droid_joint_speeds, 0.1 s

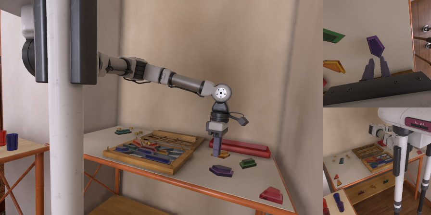R joints 2 95 103 98 87 77 5, 581 -398 76, 0 0 -100, -97 24 0, 17. Torso joints 637. Base. Camera -113 -375 297, 96 28 -10, 29 -96 6

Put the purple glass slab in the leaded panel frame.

[0.19, -0.11, 0.08, -0.14, 0.07, -0.06, 0.00, 0.54, 0.000, 0.000, 0.000, 0.00]
